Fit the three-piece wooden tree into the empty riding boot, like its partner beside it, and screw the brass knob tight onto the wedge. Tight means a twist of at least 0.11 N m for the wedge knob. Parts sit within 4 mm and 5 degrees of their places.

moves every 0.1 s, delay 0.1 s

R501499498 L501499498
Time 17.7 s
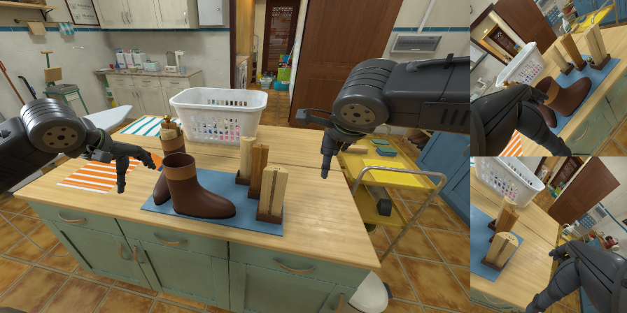C533 R551561336500600500539500592081t513490603i518589604m503590605r489590602l476588586e589508254 L439574339500600500461500408081t513510603i518411604m503410605r489410602l476412586e380561271 E523533

R501497498 L501497498
R501492498e500493501 L501492498e500492501
R500484499e499485501 L500484499e500484500
R500476499e499478501 L500476499e500477501
R500470498e499475500 L500469498e501474503
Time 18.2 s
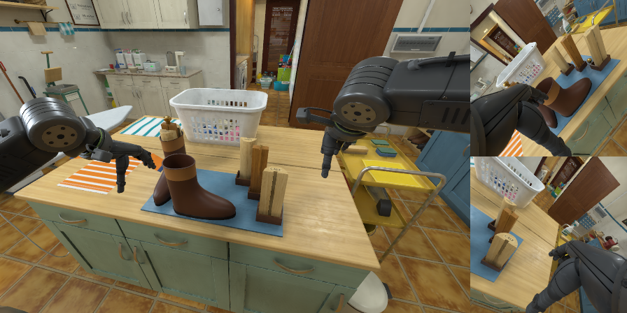C533 R551560336500600500539500592081t513490603i518589604m503590605r489590602l476588586e589507254 L439574339500600500461500408081t513510603i518411604m503410605r489410602l476412586e380560271 E523533

R501469498e499474500 L501468498e501473503
R501471498e500474500 L501471498e501473502
R501474498e500475501 L501474499e500474501
R501475498e500475501 L501475499e500474500
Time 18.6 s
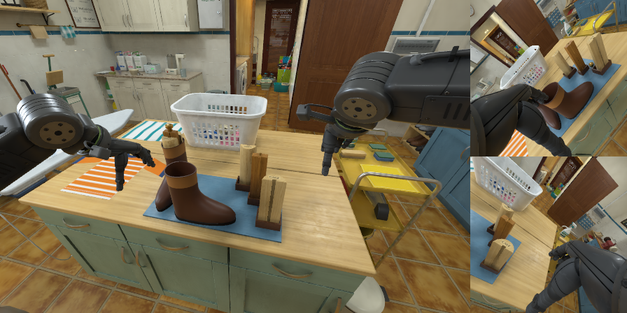C533 R551559336500600500539500592081t513490603i518589604m503590605r489590602l476588586e589507253 L439573339500600500461500408081t513510603i518411604m503410605r489410602l476412586e380560272 E523533

R501474498e500475501 L501473499e500474501
R501473498e499475501 L500472498e500474501
R501474498e499476501 L500474498e500475501
R501476498e499477501 L501476498e500476500
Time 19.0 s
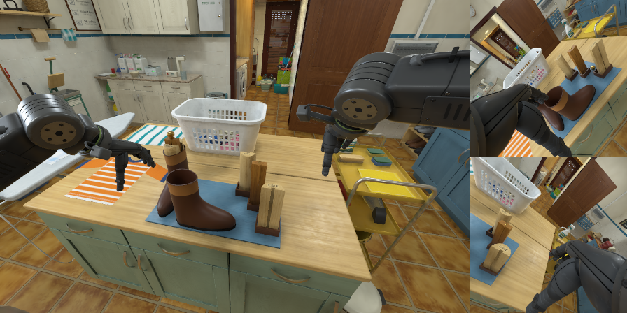C533 R551559335500600500539500592081t513490603i518589604m503590605r489590602l476588586e589507253 L439572339500600500461500408081t513510603i518411604m503410605r489410602l476412586e380560271 E523533

R501477499e500477502 L501477498e500477500
R500479499e500476502 L501478498e500475499
R500483499e500479502 L501483498e499478498
Re500487502 L501490498
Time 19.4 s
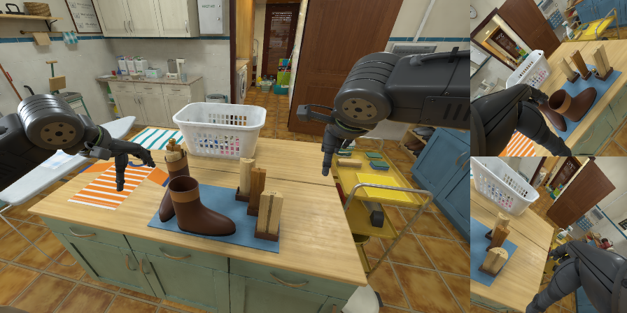C533 R551560336500600500539500592081t513490603i518589604m503590605r489590602l476588586e589507254 L439573339500600500461500408081t513510603i518411604m503410605r489410602l476412586e380560271 E523533

R501496498
hold
hold
hold
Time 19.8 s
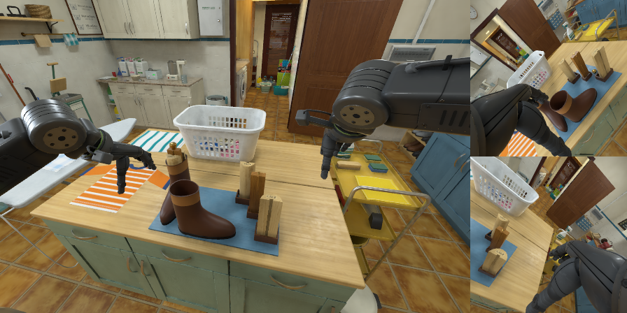C533 R551561336500600500539500592081t513490603i518589604m503590605r489590602l476588586e589508254 L439575339500600500461500408081t513510603i518411604m503410605r489410602l476412586e380561271 E523533

B502502500
B506509500
B513520500
L498501502 B519531500
B525540500
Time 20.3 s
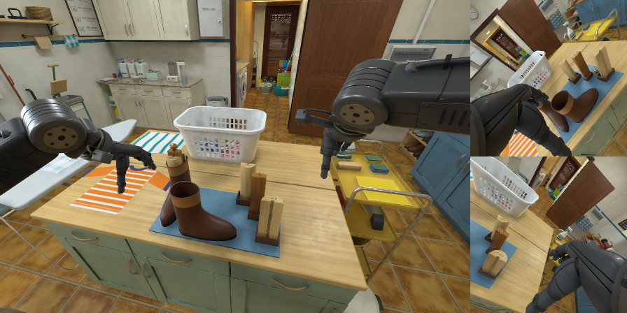C533 R551561336499600500539500592081t513490603i518589604m503590605r489590602l476588586e586509258 L439574340500600500461500408081t513510603i518411604m503410605r489410602l476412586e377561275 E523533

B530547500
B534553500
B536556499
B536556499
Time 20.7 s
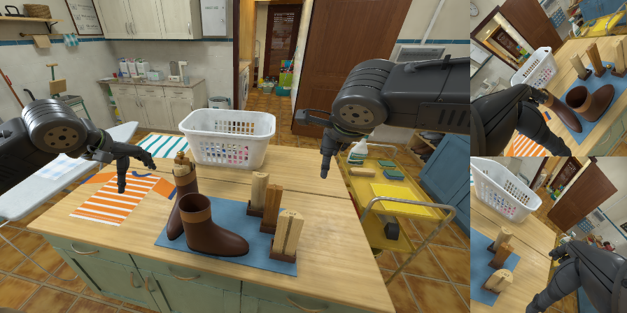C533 R551561336500600500539500592081t513490603i518589604m503590605r489590602l476588586e587508257 L439575340500600500461500408081t513510603i518411604m503410605r489410602l476412586e378561274 E523533

B535555500
B533552500
B530546500
B525538500
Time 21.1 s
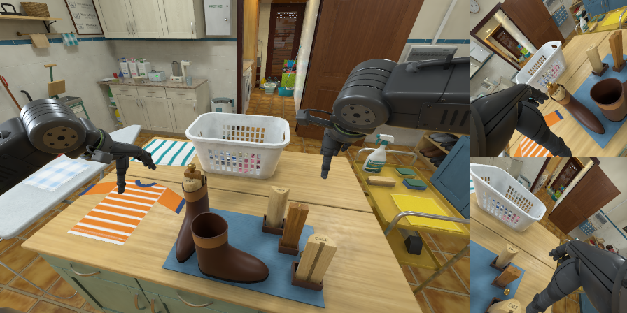C533 R551561335500600500539500592081t513490603i518589604m503590605r489590602l476588586e589508255 L439575339500600500461500408081t513510603i518411604m503410605r489410602l476412586e379561272 E523533

B519529500
B512519500
R503498494
hold
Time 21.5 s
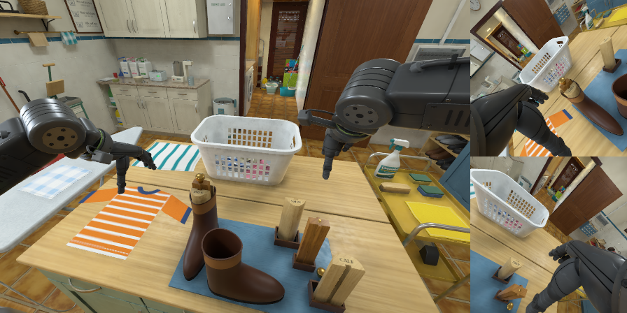C533 R552561335500600499539501592081t513490603i518589604m503590605r489590602l476588586e591508251 L440575338500600500461500408081t513510603i518411604m503410605r489410602l476412586e381561269 E523533

hold
hold
hold
hold
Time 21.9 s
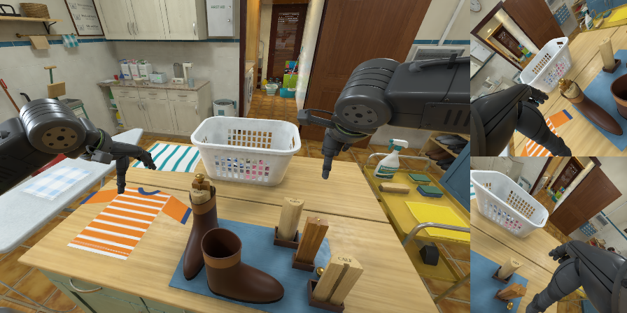C533 R551560335500600500539500592081t513490603i518589604m503590605r489590602l476588586e589508255 L439574339500600500461500408081t513510603i518411604m503410605r489410602l476412586e379561272 E523533

hold
R501499497i501500500r500493501l500499501
Rm501500500r500468497l501483506
Ri502500500m502500500r501447475l505456499
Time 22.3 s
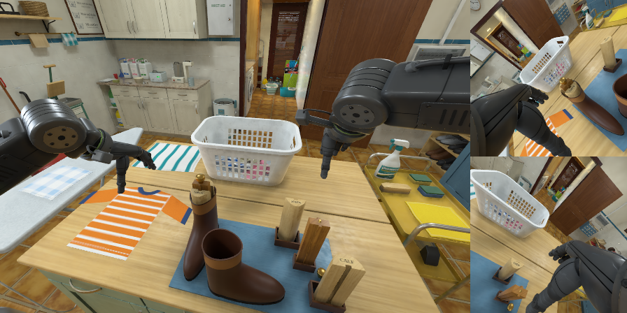C533 R551561335500600500539500592081t513490603i518589604m503590605r489585603l476587586e590508253 L439575339500600500461500408081t513510603i518411604m503410605r489410602l476412586e380561270 E523533

Rr502455458l506448476
Rr501478462l504465460
Rl501489469
Rl500501486
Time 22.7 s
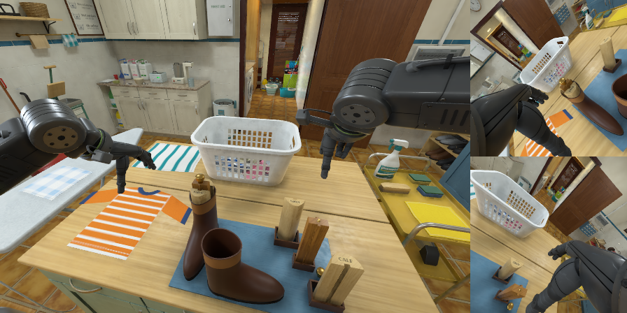C533 R551561336500600500539500592081t513490603i520589604m505590605r491534562l482532559e589508254 L439575339500600500461500408081t513510603i518411604m503410605r489410602l476412586e379561271 E523533

Rr500500498l500500496
R502502499t500505501i500492501m500494500r500500496l501500497
R502509504500499500500t500511501i500486501m500489500
R501521512500498500500t500512501i500487500m500488500
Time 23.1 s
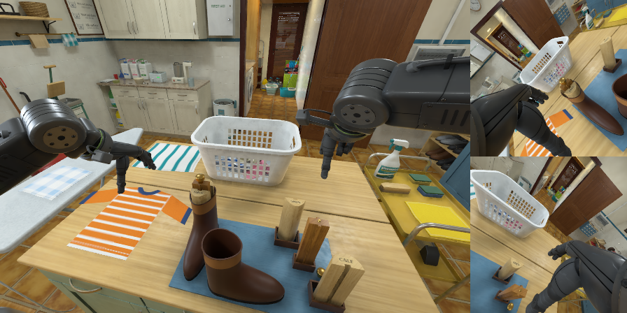C533 R551561336500600500539500592080t513492604i520584605m505586605r491534557l482533551e589509254 L439575339500600500461500408081t513510603i518411604m503410605r489410602l476412586e380561271 E523533

R501534521500496500500t500511500i500496500m500489500
R502544527500495500500t500505500i500497500m500495500
R502551531501494500500t500501500m500499500e494529527
R503554533501494500500t500507500i500494500m500498500r500500499l500500499e491532528
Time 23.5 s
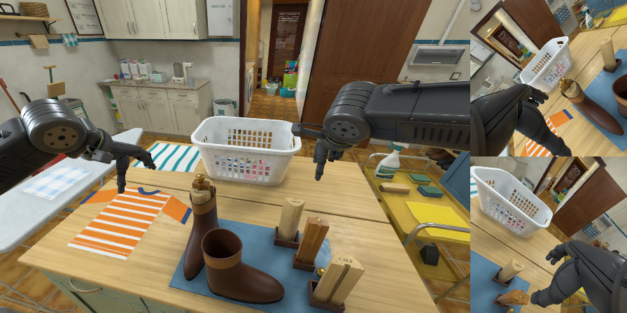C533 R552573344500600499534501594058t513504604i520575605m505575605r491534556l482533550e588517262 L439575339500600500461500408081t513510603i518411604m503410605r489410602l476412586e380561271 E523533

R502555533501493500500t500502500i500499500l500500499e493542529
R502555533501493500500t500506500i500498500m500497500e494549528
R502556532501494500500t500498500i500501500m500499500l500500501
R502557528502495500500i500501500l500500501 L501499498
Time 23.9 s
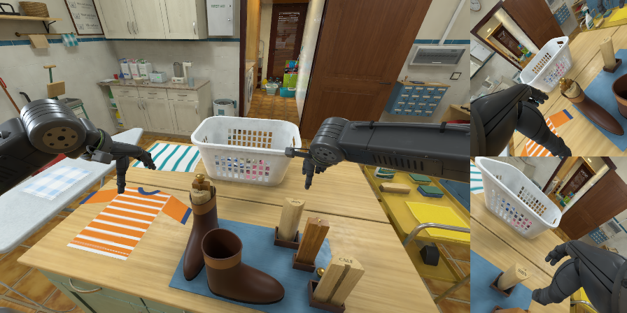C533 R552592356500600499526501596051t513508605i520571605m505572605r491534555l482533549e586532272 L439575339500600500461500408081t513510603i518411604m503410605r489410602l476412586e380561271 E523533

R502557520502496500500
R501550512t500499500
R501539504e497532507
R501525500e499523504
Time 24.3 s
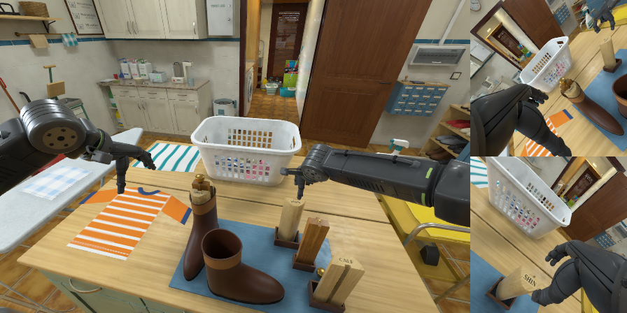C533 R553611363500600499522501597054t513506605i520572605m505572605r491534555l482533550e583545276 L439575339500600500461500408081t513510603i518411604m503410605r489410602l476412586e379561270 E523533

hold
hold
hold
hold
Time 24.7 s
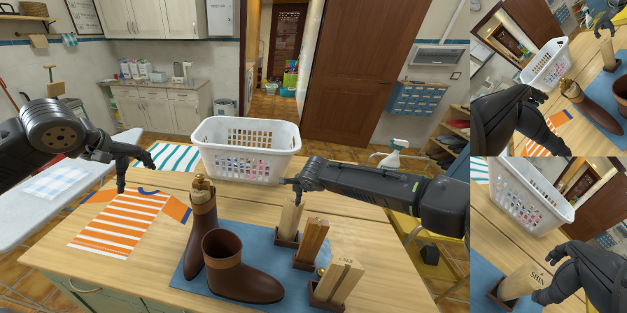C533 R553616363500600500522500597054t513506605i520572605m505572605r491534555l482533550e583548277 L439574339500600500461500408081t513510603i518411604m503410605r489410602l476412586e380561270 E523533

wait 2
R501499497
R502498497
hold
R501499498
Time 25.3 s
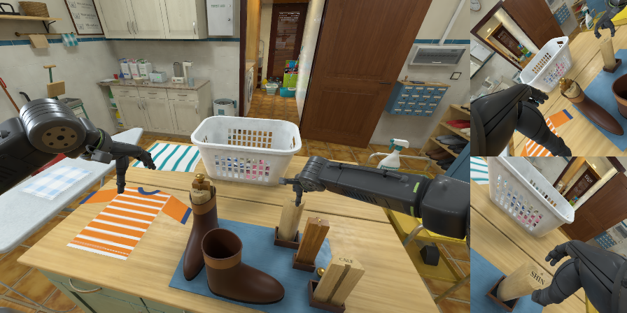C533 R553616363500600500522500597054t513506605i520572605m505572605r491534555l482533550e584548277 L439574339500600500461500408081t513510603i518411604m503410605r489410602l476412586e380561270 E523533

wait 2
R501505498
R501512498
R501519498
R501521499t500503500i500497500m500497500
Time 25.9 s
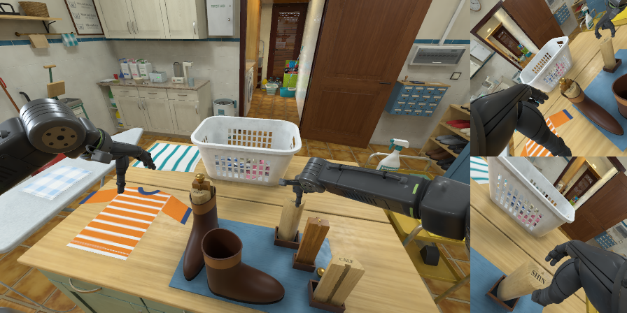C533 R553618363500600500522500597054t513506605i520572605m505572605r491534555l482533550e583550277 L439574339500600500461500408081t513510603i518411604m503410605r489410602l476412586e380561270 E523533

R501521498t500505500i500495500m500495500
R500518498m500495500
R500512498t500504500i500495500m500495500
Rt500504500i500495500m500495500
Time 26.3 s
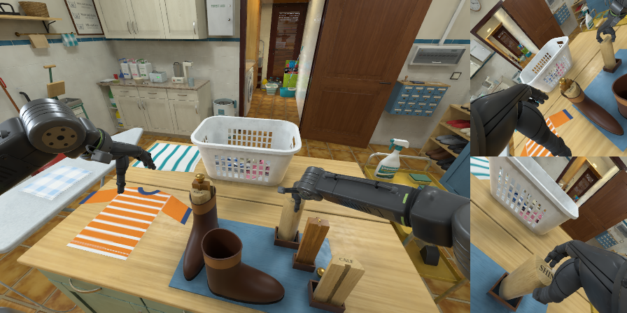C533 R553626363500600500522500597045t513510605i520568605m505568605r491534555l482533550e582554278 L439574339500600500461500408081t513510603i518411604m503410605r489410602l476412586e380561270 E523533

Rt500504500i500495500m500495500
Rt500504500i500495500m500495500
Rt500501500i500495500m500495500
Rt500499500i500497500m500499500
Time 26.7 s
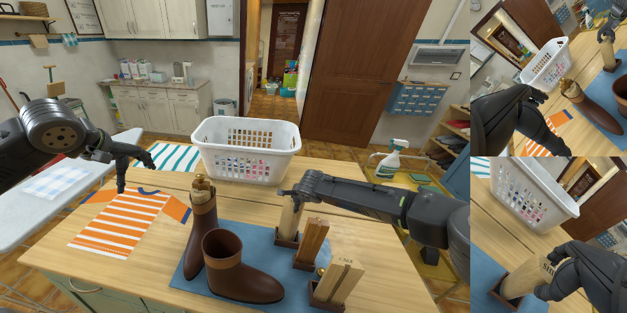C533 R553626363500600500522500597037t513513605i520562606m505562606r491534555l482533550e582555278 L439574339500600500461500408081t513510603i518411604m503410605r489410602l476412586e380561270 E523533

Rt500508499i500497499m500497499l500500499
Rt501518497i499494499m500494498r500500498l501500498
Rt502524495i499491498m500491497
R500498498t502522495m500490497r500500497l501500498
R501490498t502519496i499490498l501500498
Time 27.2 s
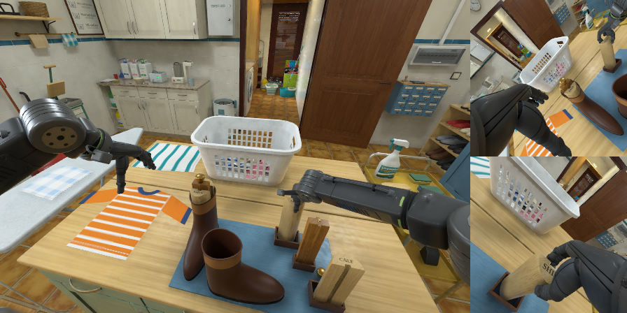C533 R553626363500600500522500597034t512515604i520561605m505561605r491534554l482533548e582555278 L439574339500600500461500408081t513510603i518411604m503410605r489410602l476412586e380561270 E523533

R501480498t501515497i499491498m500491497r500500498
R501462498t501516497r500500498l500500498e503477497
R500446498500498500500t502519496i499490498m499490497r500500498l500500498e504469495
R500434498500493500500t502521495i499489498m499489497r500500498e507467492
